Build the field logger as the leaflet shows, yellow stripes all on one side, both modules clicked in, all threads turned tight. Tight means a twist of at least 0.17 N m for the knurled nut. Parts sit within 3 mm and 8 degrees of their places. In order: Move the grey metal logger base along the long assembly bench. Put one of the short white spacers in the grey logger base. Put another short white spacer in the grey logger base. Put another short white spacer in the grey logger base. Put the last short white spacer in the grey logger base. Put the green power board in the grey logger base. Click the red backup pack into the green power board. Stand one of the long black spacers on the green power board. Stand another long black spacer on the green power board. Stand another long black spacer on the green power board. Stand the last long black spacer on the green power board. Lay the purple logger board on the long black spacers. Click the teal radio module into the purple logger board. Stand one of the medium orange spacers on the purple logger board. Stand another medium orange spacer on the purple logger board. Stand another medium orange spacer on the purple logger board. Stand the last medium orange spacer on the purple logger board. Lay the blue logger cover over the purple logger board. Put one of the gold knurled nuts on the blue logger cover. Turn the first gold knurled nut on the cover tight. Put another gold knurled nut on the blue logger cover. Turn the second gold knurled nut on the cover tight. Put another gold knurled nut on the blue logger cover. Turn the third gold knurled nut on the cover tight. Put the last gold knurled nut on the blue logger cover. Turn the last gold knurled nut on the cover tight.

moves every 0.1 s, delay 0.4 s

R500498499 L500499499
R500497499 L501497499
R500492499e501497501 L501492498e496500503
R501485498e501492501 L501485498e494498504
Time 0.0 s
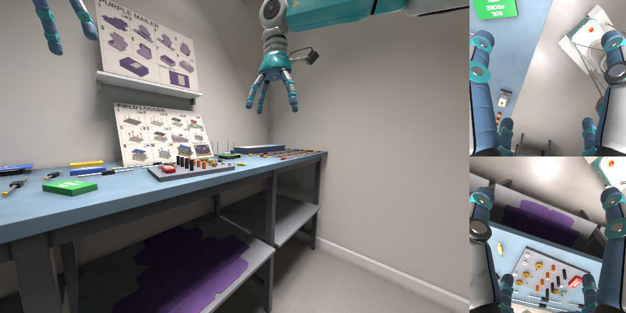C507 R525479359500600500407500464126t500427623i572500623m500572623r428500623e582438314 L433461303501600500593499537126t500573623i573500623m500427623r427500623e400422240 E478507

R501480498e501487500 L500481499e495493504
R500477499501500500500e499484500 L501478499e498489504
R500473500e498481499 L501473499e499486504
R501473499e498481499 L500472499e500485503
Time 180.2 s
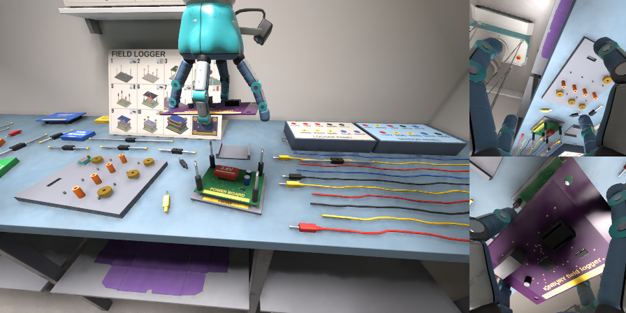C534 R492521314500600500479500402076t500452623i577500621m500542622r423500621e563461297 L386515285517598505413513548117t500565623i565500623m500435623r435500623e355444215 E500534

hold
hold
hold
R500499500
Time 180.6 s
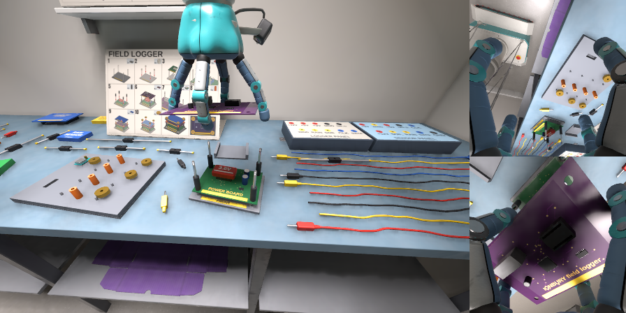C534 R492521314500600500479500402076t500452623i577500621m500542622r423500621e563461297 L387515285517598505413513548117t500565623i565500623m500435623r435500623e355444214 E500534

hold
R505499501504501501500 B500500500
R515500505511503504500
R518505507512504504500
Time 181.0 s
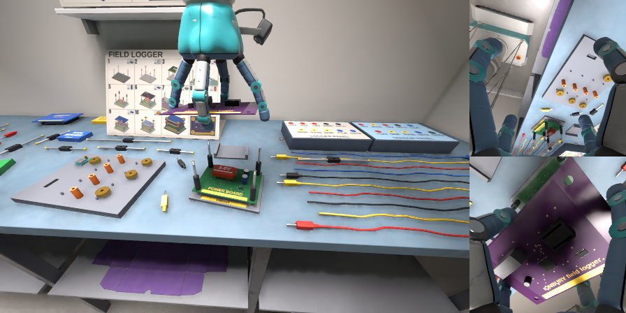C534 R492521314500600500479500402076t500452623i577500621m500542622r423500621e563461297 L386515285517598505413513548117t500565623i565500623m500435623r435500623e355444215 E500534

R511513502507502502500 L502498500
R504518499
R500520499 L499499498
R499520500 L499499499
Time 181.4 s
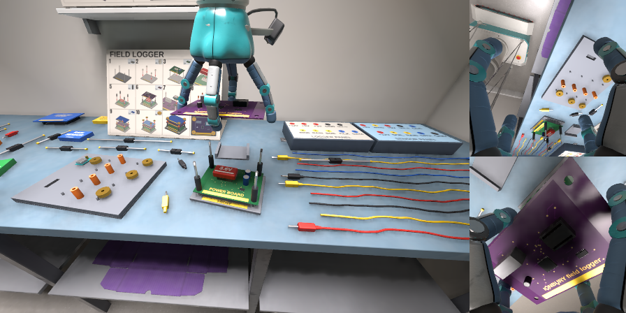C534 R496521316497599510476509403076t500452623i577500621m500542622r423500621e568460298 L387515285518598505414513548117t500565623i565500623m500435623r435500623e356444215 E500534

R500519500
R500513500
hold
R500500499
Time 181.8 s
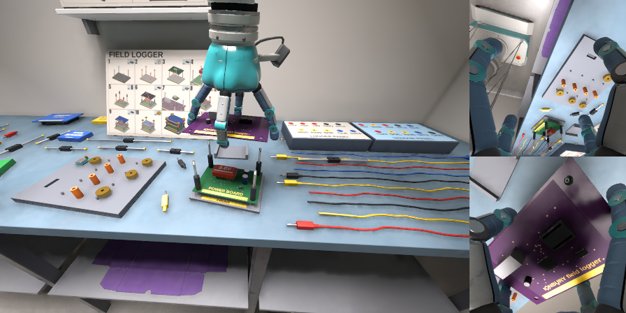C534 R498530316497599514475512404076t500452623i577500621m500542622r423500621e571463298 L387515285518598505413513548117t500565623i565500623m500435623r435500623e356444215 E500534

R500499499500500501500 L500499500
hold
L500499499
hold
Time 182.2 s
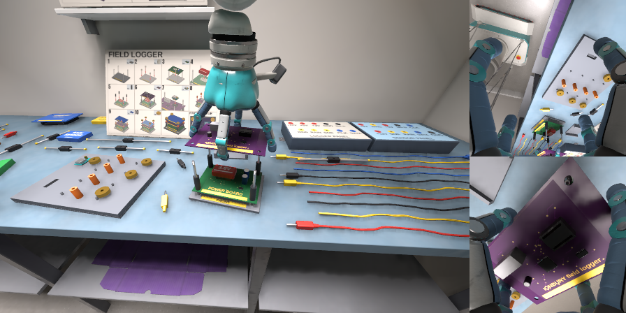C534 R498535317497599514475513404076t500452623i577500621m500542622r423500621e570467298 L387515285518598505413513548117t500565623i565500623m500435623r435500623e356444215 E500534

hold
R499504499
R498509499
R497512498
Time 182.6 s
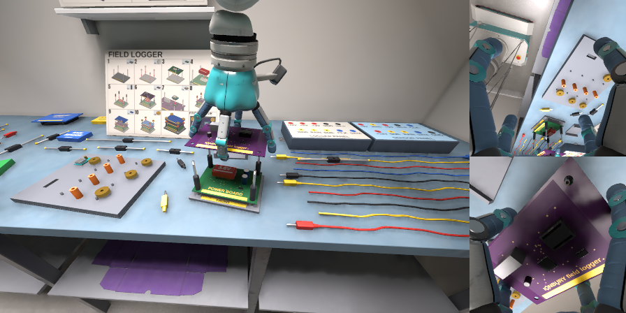C534 R498535316496599514475512404076t500452623i577500621m500542622r423500621e571467298 L386515285518598505413513548117t500565623i565500623m500435623r435500623e356444215 E500534

R498512498499500500500
R500511499
R500509500
R500508499
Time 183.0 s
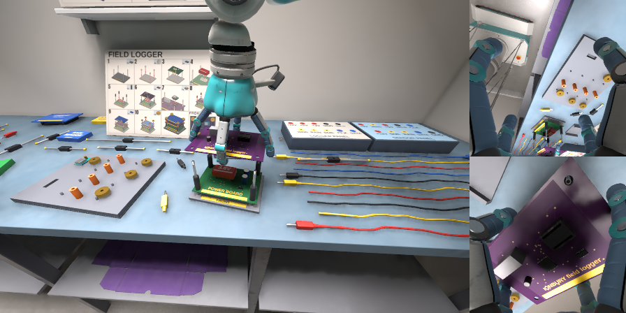C534 R497538316496599514475512404076t500452623i577500621m500542622r423500621e570469298 L386515285517598505413513548117t500565623i565500623m500435623r435500623e356444215 E500534

R500507499
R500506499
R500506499
hold
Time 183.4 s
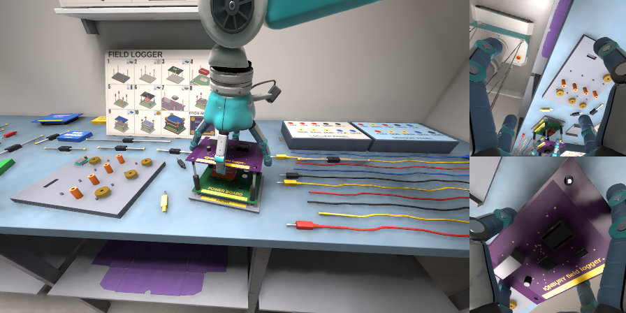C534 R497543316496599513475511404076t500452623i577500621m500542622r423500621e569472298 L386515285517598505413513548117t500565623i565500623m500435623r435500623e355444215 E500534

R500500500
hold
hold
R500507499
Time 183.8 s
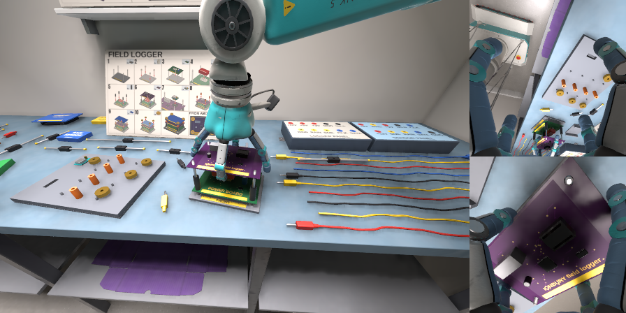C534 R497547316496599513475511404076t500452623i577500621m500542622r423500621e569474298 L386515285517598505413513548117t500565623i565500623m500435623r435500623e356444215 E500534

R500514499
R500514499
R500510500t500511498i499500501m500486499
R500505500t500504500i499500500m500495500r501500500
R500501499t500499500i499500500m500501500r500500501
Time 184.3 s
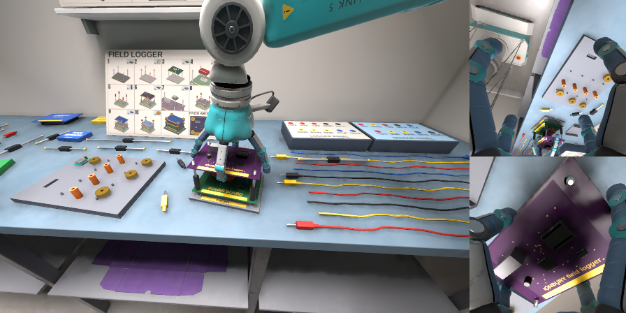C534 R497548316496599513475512404076t500452623i577500621m500542622r423500621e568475298 L386515285518598505413513548117t500565623i565500623m500435623r435500623e356444215 E500534

Rt500498500i499500500m500502500r500500501
Rt500497500m500502500r501500500
Rt500496501m500503500r500500499
Rt500484501i509500495m500520500r490500493
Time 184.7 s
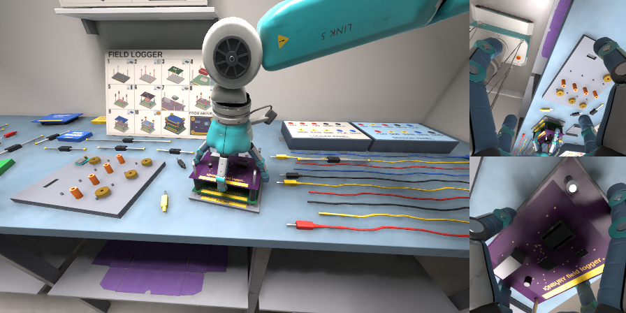C534 R497553316496599513475511404078t500451623i577500621m500542622r423500621e568478297 L386515285518598505413513548117t500565623i565500623m500435623r435500623e356444215 E500534

Ri512500494m500524500
Rt500489499i516500490m500517500r488500492
Rt500498499i510500494m500506500r491500493
Rt500502499i508500494r493500495
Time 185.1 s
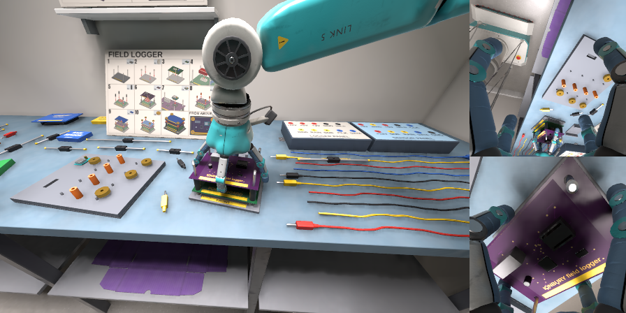C534 R497554316496599513475512404085t500448623i577500621m500546622r423500621e568478297 L386515285518598505413513548117t500565623i565500623m500435623r435500623e356444215 E500534

Ri505500496
Rt500501500r497500498
Rr497500498
Ri502500498
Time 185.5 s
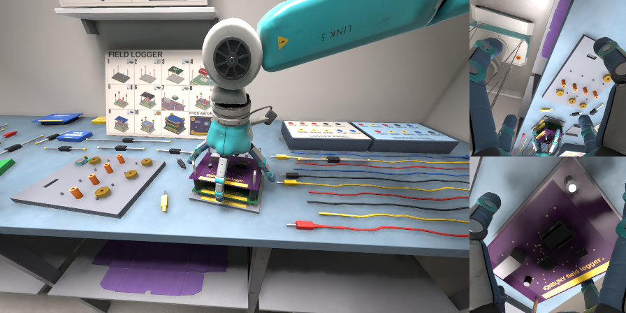C534 R497554316496599513475512404119t500434624i591500613m500566623r411500613e568478297 L386515285518598505413513548117t500565623i565500623m500435623r435500623e356444215 E500534

R500496499 L501499501t500494500i496500500m500504500r505500500
R500485500498500499500 L503499512500497501500t500486500i488500500m500512500r513500500
R501472500496500499500 L505499524499495502500i488500500
R502460501495500498500 L507499532498494503500i488500500m500511500r513500500
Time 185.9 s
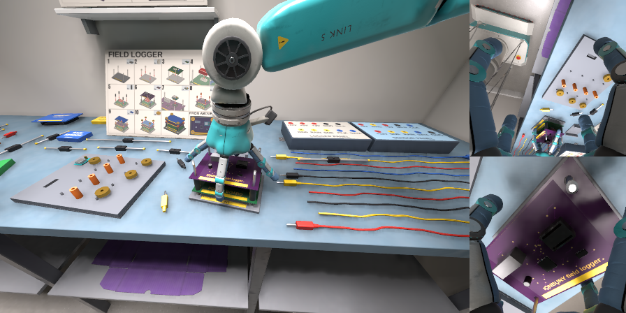C534 R497554316496599513475512404116t500435623i595500610m500565623r405500610e568478297 L386515285518598505413513548117t500565623i565500623m500435623r435500623e356444215 E500534

R505453501493500498500 L508498536498493504500t500496500i488500500m500511500r513500500
R516454502493502499500 L509498536499493504500t500497500i488500500m500512500r513500500
R528460503495503499500 L509499535499494504500t500496500i488500500m500512500r512500500
R539472505497505501500 L509499536499493503500t500494500i488500500m500512500r512500500
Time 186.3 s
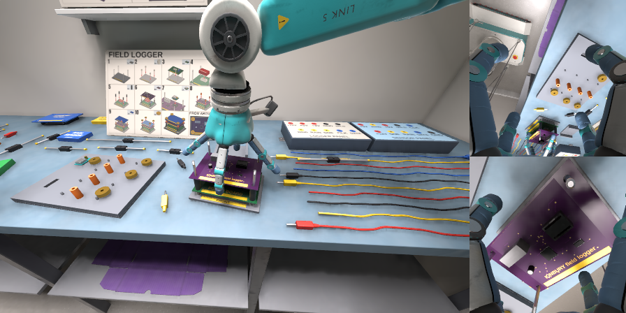C534 R497547316497599510475509404116t500435623i595500610m500565623r404500608e568475298 L388515290516599505412512545097t500554623i556500623m500444623r445500623e355445222 E500534

R546482506498507502500 L508498536499493503500t500492500i488500500m500512500r512500500
R550488506498508502500 L508498535499493504500t500491500i488500500m500512500r510500500e514502537
R550490506499507502500 L508499535499493504500t500488500i495500500m500505500r505500500e517500537
R549492505499507502500 L508500535499493504500t500488500i495500500m500506500r504500500
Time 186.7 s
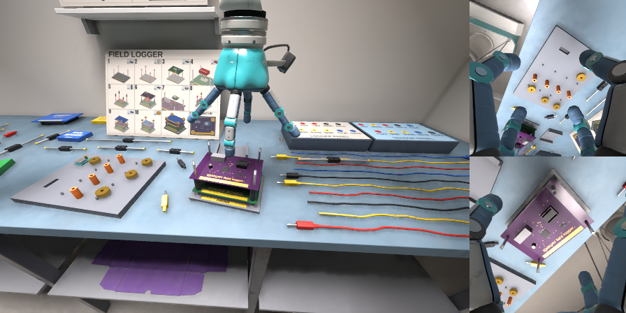C534 R504529317499600501473500404116t500435623i595500610m500565623r404500608e575465298 L391515306510599504407508536080t500549623i543500623m500456623r458500623e357446240 E500534

R549491505499507502500 L508503535499494503500t500493500i498500500m500502500r501500500
R550491506499507502500 L507512530499495503500t500497499i491500498m500509498r508500498
R550491506499507502500 L506521523499495503500t500497500i499500500m500502500r501500500
R550491506499507502500 L503529512t500497499i497500499m500504499r503500499
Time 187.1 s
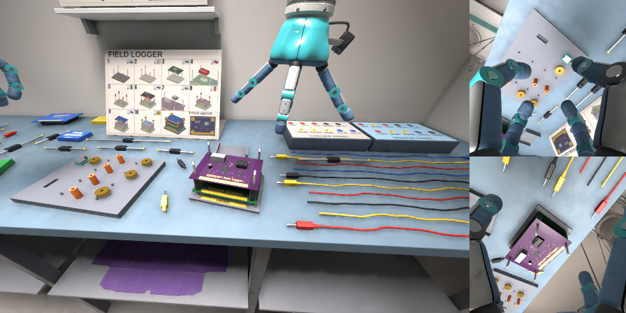C534 R525523320495600499462497407116t500435623i595500610m500565623r404500608e595462293 L395515322505600502403504525058t500539623i531500623m500468623r470500623e363447256 E500534

R549490506499507502500 L501534503t500493499i494500498m500507498r506500498
R548491505499507502500 L500535499t500499500i501500500m500499500r500500501
R545492505499507502500 L500534499t500497499i496500499m500504499r504500499
R536493505500505501500e515495484 L500530499t500501501i505500502m500495502r495500502
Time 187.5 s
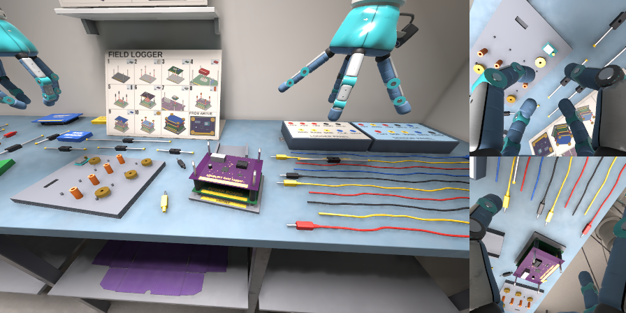C534 R547519323491600498453494412116t500435623i595500610m500565623r404500608e613460284 L398520336500600499401500516045t500532623i526500622m500474623r474500622e372451270 E500534

R525494503500504501500e510494488 L499524499m500496501r496500501
R513496501 L499513499
L500503499
Li501500500
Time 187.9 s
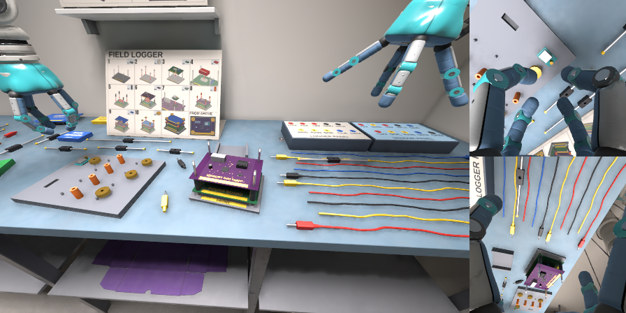C534 R568516326487599498444491418116t500435623i595500610m500565623r404500608e625459273 L398536337500600500401500515038t500528622i524500622m500476622r476500622e373459274 E500534

R500499499
L500500499
L501510498
L502521497
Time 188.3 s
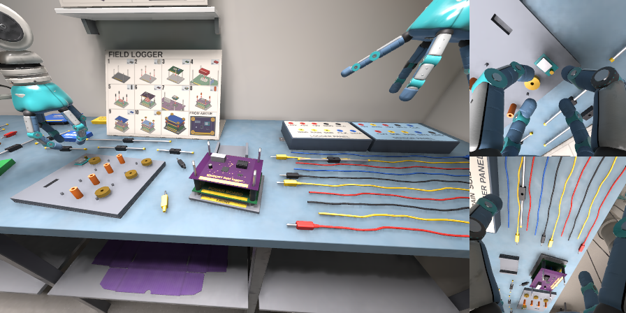C534 R575515327486599498441490420116t500435623i595500610m500565623r404500608e628457270 L398543337500600500401500516042t500528623i528500623m500472623r472500623e374462275 E500534

L502525497
L501524498
L500518499
L500512499e503506503
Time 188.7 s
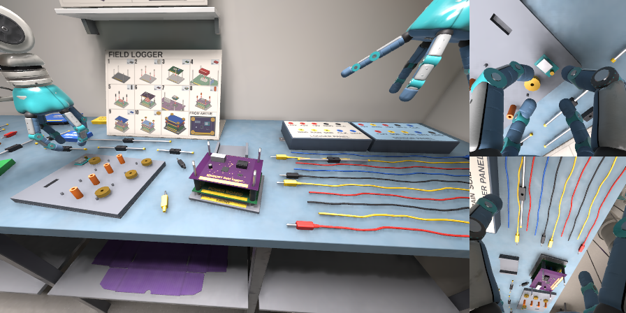C534 R575515327486599498441490420116t500435623i595500610m500565623r404500608e628457270 L399545337500600500401500515043t500528623i528500623m500472623r472500623e374463275 E500534

L500508499m500496502e503502503
L500506499t500495500i495500500m500499503r505500500
hold
Lt500495500i495500500m500498504r505500500
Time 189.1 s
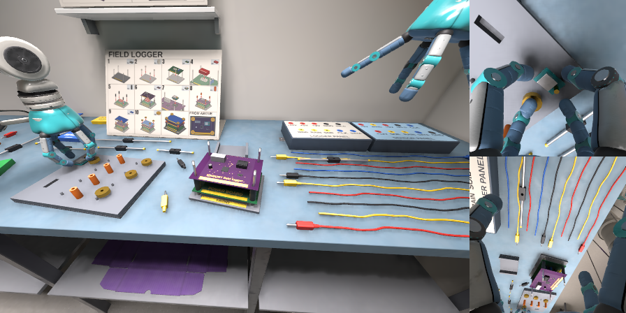C534 R575515327486599498441490420116t500435623i595500610m500565623r404500608e628457270 L399555337500600500401500515039t500528623i528500623m500475621r472500623e375469277 E500534

Lt500495500i494500500m500498504r505500500
Lt500495500i494500500m500498503r505500500
Lt500495500i494500500m500499503r505500500
Lt500495500i494500500m500499503r505500500
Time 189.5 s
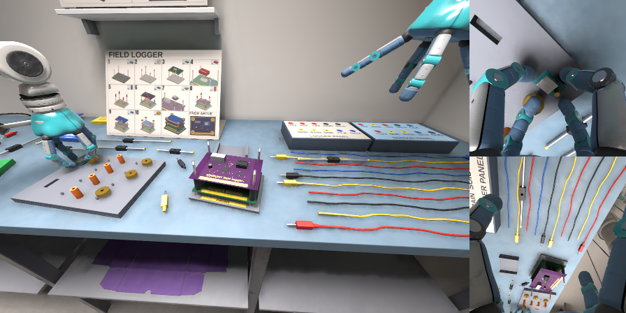C534 R575515327486599498441491420116t500435623i595500610m500565623r404500608e628457270 L399556337501600500401501516030t500525623i526500623m500481620r475500623e376469277 E500534

Lt500495500i494500500m500500503r505500500
Lt500495500i499500500m500501502r500500499
Li500500499m500503501r500500499
Lt500500499m500504500
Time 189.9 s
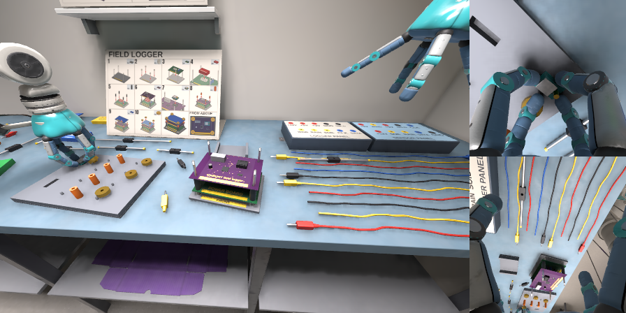C534 R575515327486599498441490420116t500435623i595500610m500565623r404500608e628457270 L399557337500600500401500515021t500519623i520500624m500485621r480500623e376469277 E500534

Lm500505500
Lt500497499i496500499m500502499r503500499
Lt500492497i491500496m500506496r508500497
Lt500491497i490500496m500507496r509500497
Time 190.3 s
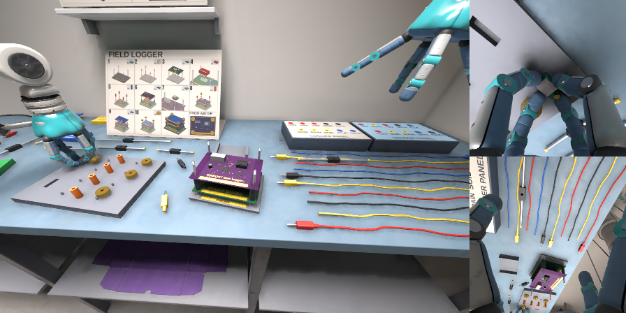C534 R575515327486599498441490420116t500435623i595500610m500565623r404500608e628457270 L399557337500600500401500515015t500515624i519500624m500487623r480500623e376469277 E500534

Lm500507496
Li491500496m500508496r510500496
Lt500491496i489500496m500509495r511500495
Lt500490495i488501495m500511494r512501494
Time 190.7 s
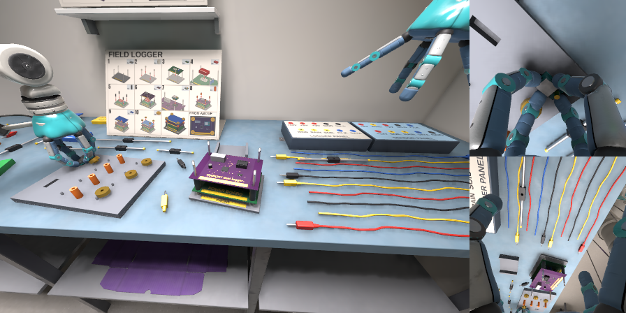C534 R575515327486599498441490420116t500435623i595500610m500565623r404500608e628457270 L399557337500600500401500515013t500515623i518500623m500489623r481500623e376469278 E500534

L500496499
L500487499
L500474500i487501494r512501495
L500463499
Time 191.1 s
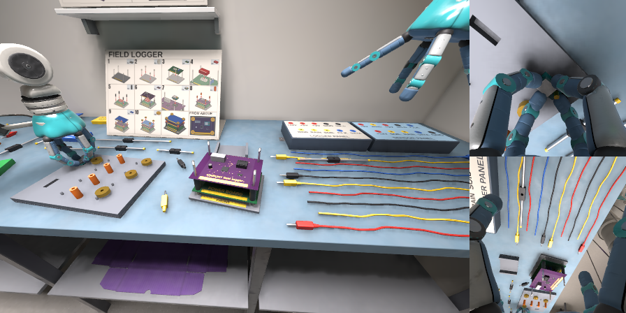C534 R575515327486599498441490420116t500435623i595500610m500565623r404500608e628457270 L399557337500600500401500515012t500514623i517500622m500489622r482500623e376469278 E500534

L504456498500501500500
L511453498500502500500
L523461496500508500500
L538476493500518499500
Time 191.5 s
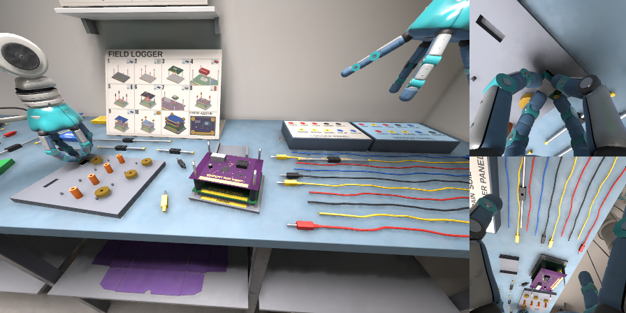C534 R575515327486599498441490420116t500435623i595500610m500565623r404500608e628457270 L399552336500600500401500515012t500514623i517500623m500489622r482500622e375466276 E500534

L547488491500524499500
L550495490500525500500
L551498491500524500500e520499518
L552499491499523500500e523499519
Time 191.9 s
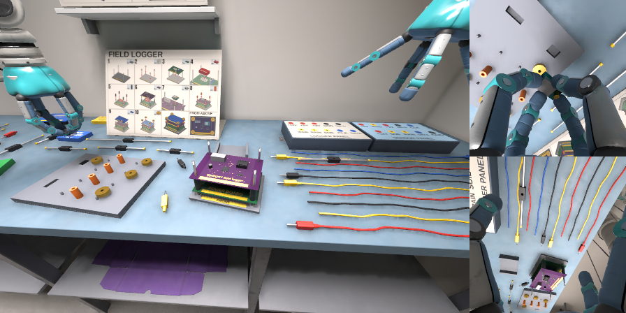C534 R575515327486599498441490420116t500435623i595500610m500565623r404500608e628457270 L404534336500600500402500521012t500514623i517500623m500489622r482500623e374457274 E500534

L551499490500523500500i487501494r512501494e526500520
L551499490500523499500i487501494r512501494
L551499490500523499500i487501494r512501494
L551498491500523500500i487501495r512501495
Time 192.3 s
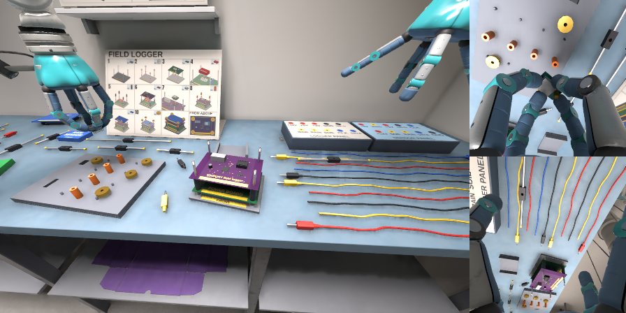C534 R575515327486599498441490420116t500435623i595500610m500565623r404500608e628457270 L426531332500600500417500555012t500514623i517500623m500489622r482500623e380455280 E500534

L551498491500523500500i487501495r512501495
L551499491500523500500i487501495r512501495
L550499490500523500500i487501494r512501494
L550498490501522499500i487502494r513502494
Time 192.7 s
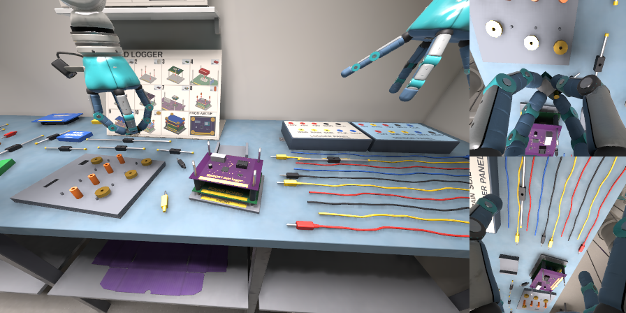C534 R575515327486599498441491420116t500435623i595500610m500565623r404500608e628457270 L449531328500600500441500581012t500514623i517500623m500489622r482500622e392456288 E500534

L551498491501523499500i487502494r513502494
L551499491500523500500i487502494r512502495
L550500490500523500500i487502494r512502495
L548501491500523500500t500490495i487502494r512502495
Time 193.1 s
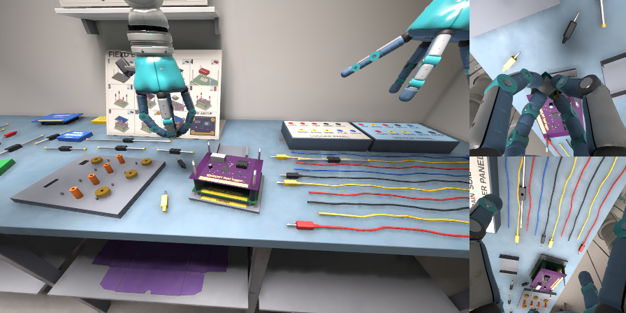C534 R575515327486599498441490420116t500435623i595500610m500565623r404500608e628457270 L471531324500600499473500596012t500514623i517500623m500489622r482500622e408458295 E500534

L536507493500517500500i487502494r513502494
L519515495501508500500i487502494r513502494
L506515498i487502494r513502494
L501507499500500499500i487502494r513502494
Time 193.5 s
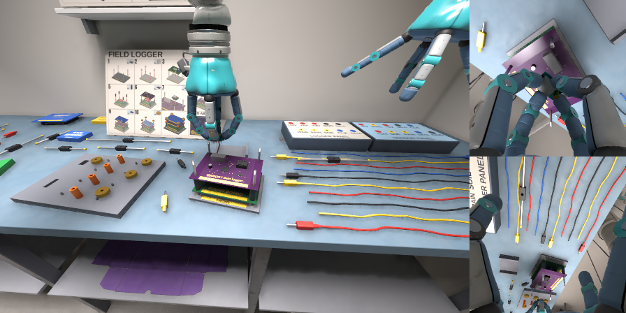C534 R575515327486599498441490420116t500435623i595500610m500565623r404500608e628457270 L494531320500600500509500600012t500514623i517500623m500489622r482500623e427460299 E500534

Li487502494r513502494
Li487502494r513502494
Li487502494r513502494
L499501499i487502494r513502494
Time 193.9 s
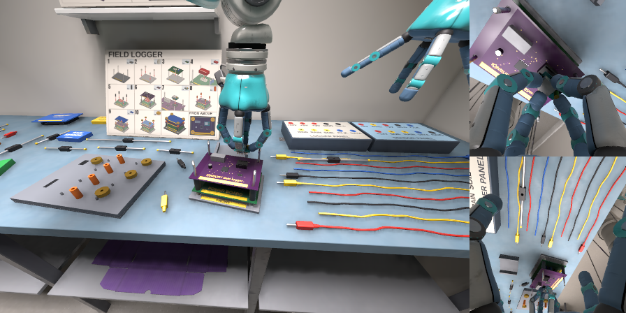C534 R575515327486599498441490420116t500435623i595500610m500565623r404500608e628457270 L504537318500600500525500597012t500514623i517500623m500489622r482500623e437465299 E500534

L500506498500500501500i487502494r513502494
L500508496500501502500i487502494r513502495
L500508496i487502494r513502495
L499507497500501501500i487502494r513502495
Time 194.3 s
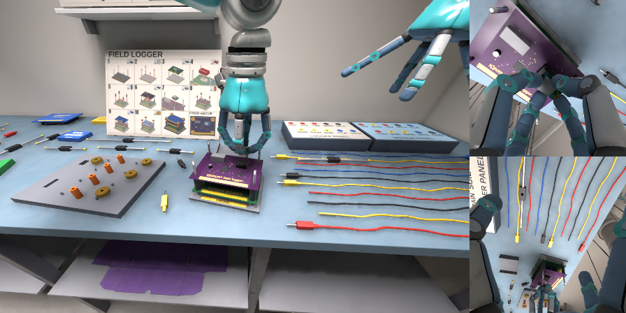C534 R575515327486599498441490420116t500435623i595500610m500565623r404500608e628457270 L504537318500600500525500597012t500514623i517500623m500489622r482500623e437465299 E500534

L499505498i487502494r513502494
L500503499i487502494r513502494
Li487502494r513502494
Li487502494r513502494
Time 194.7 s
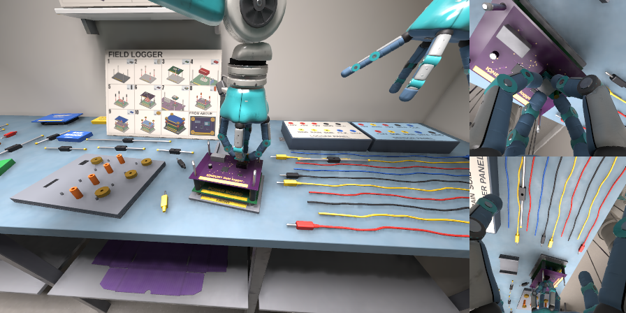C534 R575515327486599498441490420116t500435623i595500610m500565623r404500608e628457270 L504541317498600500526501597012t500514623i517500623m500489622r482500623e438467299 E500534

Li487502494r513502494
Li487502494r513502494
L500503499i487502494r513502494
L500507499i487502494r513502494
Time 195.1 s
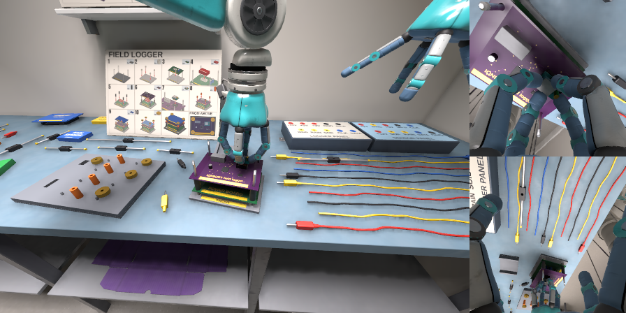C534 R575515327486599498441490420116t500435623i595500610m500565623r404500608e628457270 L504542317498600500526501597011t500514623i517500623m500489622r482500623e438468299 E500534

L500512499i487502494m500510495r512502494
L500515499i487502494r512502494
L499515499m500512493
hold
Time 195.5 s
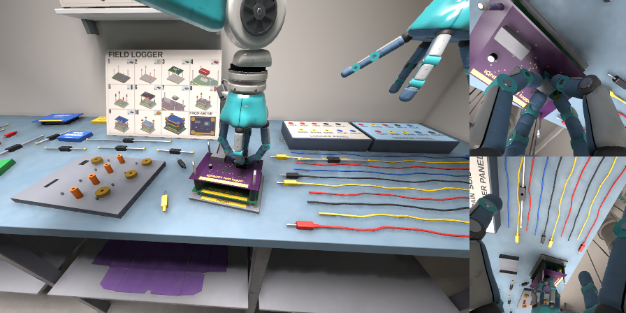C534 R575515327486599498441491420116t500435623i595500610m500565623r404500608e628457270 L504543317498600500526500597011t500514623i517500623m500489622r482500623e439468299 E500534

hold
L499507499
L499501499
L499498499
